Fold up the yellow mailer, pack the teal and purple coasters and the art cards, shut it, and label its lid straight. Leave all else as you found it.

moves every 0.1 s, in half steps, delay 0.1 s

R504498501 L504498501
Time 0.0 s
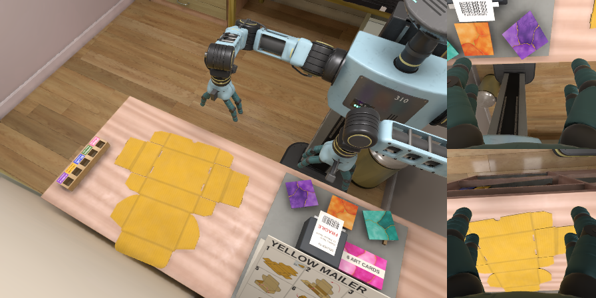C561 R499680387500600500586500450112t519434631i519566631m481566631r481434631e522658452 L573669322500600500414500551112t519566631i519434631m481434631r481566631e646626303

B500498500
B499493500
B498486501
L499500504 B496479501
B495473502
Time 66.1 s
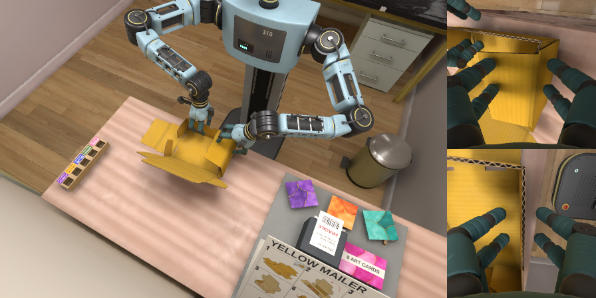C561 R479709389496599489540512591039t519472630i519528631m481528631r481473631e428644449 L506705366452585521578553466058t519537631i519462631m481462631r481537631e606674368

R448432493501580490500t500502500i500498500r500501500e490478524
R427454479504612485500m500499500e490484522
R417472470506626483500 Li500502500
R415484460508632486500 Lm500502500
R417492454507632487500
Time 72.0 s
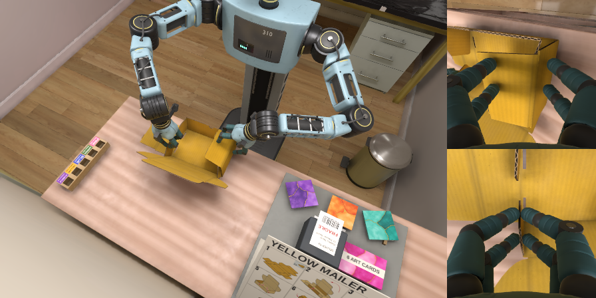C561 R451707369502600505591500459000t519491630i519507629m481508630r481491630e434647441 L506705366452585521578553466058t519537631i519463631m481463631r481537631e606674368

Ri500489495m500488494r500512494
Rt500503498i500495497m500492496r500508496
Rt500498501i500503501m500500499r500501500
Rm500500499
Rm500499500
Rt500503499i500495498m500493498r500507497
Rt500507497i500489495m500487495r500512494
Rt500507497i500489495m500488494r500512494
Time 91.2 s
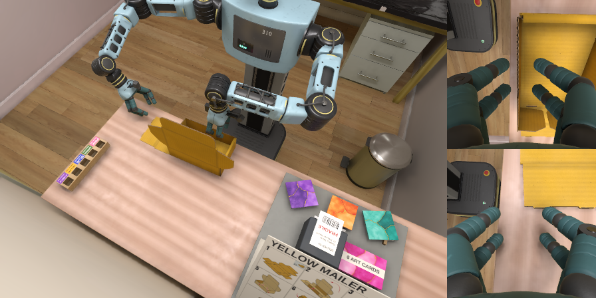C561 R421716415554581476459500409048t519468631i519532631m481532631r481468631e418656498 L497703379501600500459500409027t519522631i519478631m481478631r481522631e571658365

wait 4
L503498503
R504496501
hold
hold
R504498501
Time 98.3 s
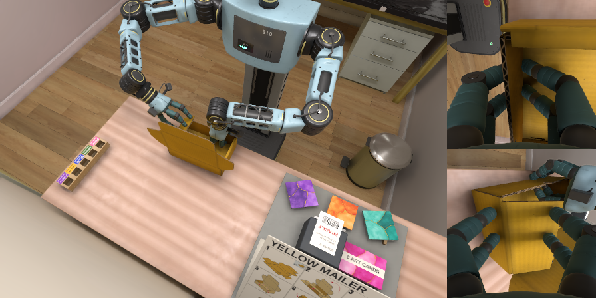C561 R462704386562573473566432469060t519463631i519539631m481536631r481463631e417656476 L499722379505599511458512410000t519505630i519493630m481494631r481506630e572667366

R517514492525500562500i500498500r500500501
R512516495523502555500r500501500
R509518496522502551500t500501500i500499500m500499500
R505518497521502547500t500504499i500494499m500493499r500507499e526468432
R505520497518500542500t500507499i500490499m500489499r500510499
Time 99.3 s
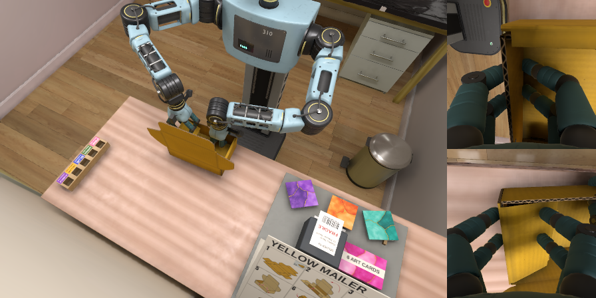C561 R464710385506600497591493458040t519471630i519527630m481526630r481472630e425646454 L499722379505599511458512410000t519506630i519493630m481494631r481506630e572667366

R499532502506500510500i500502500m500503501r500498501
R497528503504500507500t500498500r500498500
R495524503503500505500t500501501i500499501m500501502r500502501
R495520505504500507500t500505500i500491499m500494500r500509499
R495516505504500507500
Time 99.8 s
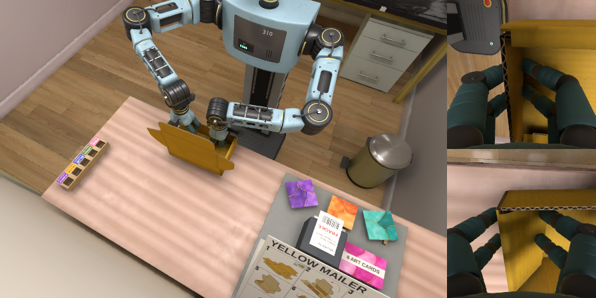C561 R463715386499600500591500458041t519470631i519527630m481523630r481471631e426648451 L499722379505599511458512410000t519506630i519493630m481494631r481506630e572667366

R495514505504500507500t500506499i500492498m500495499r500508498
R493512504504500507500i500495499m500496500r500507499 Li500535471m500536470r500467476
R495510505504500507500t500504499i500495499m500496499r500507499
R495508505506500508500t500506500i500492499m500493499r500509499
R495506505506500508500t500506499i500491498m500492498r500510498
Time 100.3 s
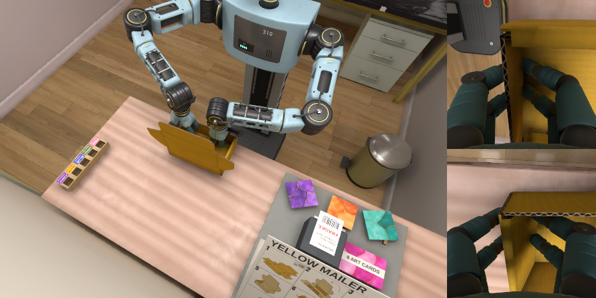C561 R462717386494600502591507458024t519478629i519518629m481517629r481479629e427647449 L499722379505599511458512410000t519506630i519493630m481494631r481506630e572667366

R495504503506500508500t500506499i500490498m500490498r500511498
R495506505504500507500t500506499i500489497m500489497r500512497
R495506505504500507500t500506498i500488496m500487496r500512496
R493506504t500507498i500486495m500486495r500514495
Rt500507497i500486494r500515494
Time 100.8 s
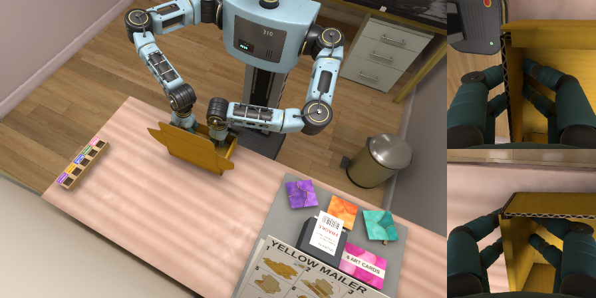C561 R461717387488599505590513459019t519481630i519516630m481516629r481482630e429647447 L499722379505599511458512410000t519506630i519493630m481494631r481506630e572667366

R493504504503500503500t500508497i500485494m500484494r500516494
R493502504t500509497i500483493m500483493r500517493
Rm500482493r500518493
Rt500510496i500481491m500481492r500519492
Ri500480491m500480491r500520491
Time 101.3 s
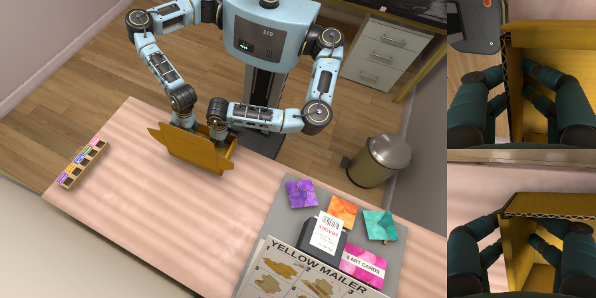C561 R461717387487599506590514459018t519482629i519516629m481516629r481482629e429647447 L498722379505599511458512410000t519506630i519493630m481494631r481506630e572667366

Rt500511495i500479490m500479490r500521490
Rt500512496i500478490m500478490r500522490
Rt500512495i500477489m500477489r500523489
Rt500513495i500476488m500476489r500524489
R497502503t500513494i500477488m500477488r500525488
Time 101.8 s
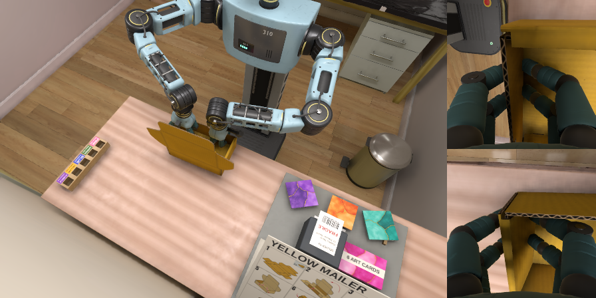C561 R461717387487599506590515459012t519484629i519512628m481512628r481485629e429647447 L498722379505599511458512410000t519506630i519493630m481494631r481506630e572667366

Rt500511495m500481490r500523488
Rt500515494i500480489m500479489r500526486
Rt500514494r500525487 L501506502t500489495i500520488m500521487r500482490
R504500501t500510497i500485494m500484493r500520491 L501504502t500499500i500499500m500501500r500500499
R504502501t500508497i500489495m500488494r500516493 L501502502t500502500i500498500m500498500r500502500
R502504501t500506498i500492496m500490496r500514494 Lt500504500i500497500m500496500r500504500
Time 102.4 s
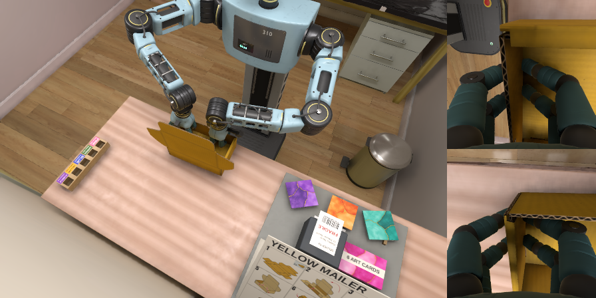C561 R460717387486599506590515459004t519487628i519507628m481507627r481487628e429647447 L498722379505599511458512410000t519506630i519491631m481491631r481507630e572667366

Rt500505498i500494497m500492497r500512495 L501496502t500512501i500490500m500489500r500511501
Rt500504499i500495498m500494498r500511496 L501486502498500501500t500516501i500487500m500486500r500515501
Ri500496499m500494498r500510497 L501464502493500502500t500516501i500491500m500490500r500517501
Rt500503499m500495498r500509497 L501438502490500506500t500509500m500496499r500508500
Ri500496499 L499414504486500507500t500501500r500501500
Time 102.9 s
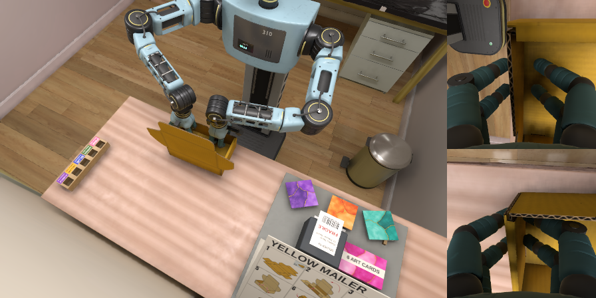C561 R460717387486599506590515459006t519486629i519508628m481508628r481487629e429647447 L498718379504600508458509410029t519524631i519479631m481479631r481523631e572665366

Ri500497499m500495498 L499396502483498508500t500497500
L495404495488484513500t500496500i500504500m500504500r500496500
Rm500496499r500509497 L489428479498460522500t500496500
Rt500502500 L480454464508438531500t500496500r500496500
R504506501m500496498r500508497 L474474458518426536500t500496500i500504500m500504500r500496500e543510493
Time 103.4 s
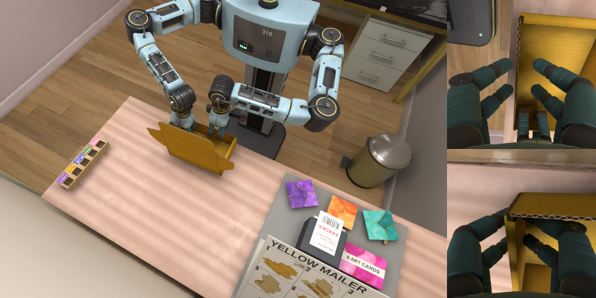C561 R460717387486599506590515459006t519486629i519508628m481509628r481487629e429647447 L496701377492600502473500404020t519519631i519483631m481482631r481519630e575659364

Ri500497499 L469486461523422537500t500496500i500504500m500504500
L460494469529420539500t500496500i500504500m500504500r500496500
L457500476534420538500t500496500i500504500m500504500
Ri500498499 L453502482538422537500t500496500i500504500m500504500r500496500
L452504486542424536500t500496500i500504500m500504500
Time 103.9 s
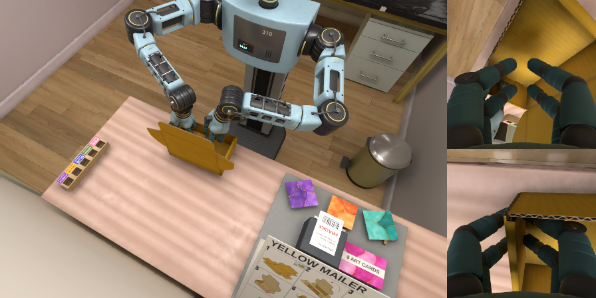C561 R460717387486599506590515459006t519486629i519508628m481508628r481487629e429647447 L487700371464593510525520405009t519513631i519488631m481488631r481514630e582665364

L452504487547426535500t500496500i500504500m500504500r500496500
L451504489551428534500t500496500i500504500m500504500
L451504489556432533500t500496500i500504500m500504500r500496500
L450506493560434532500t500496500i500504500m500504500
L447508497564438531500t500496500r500496500e506552518
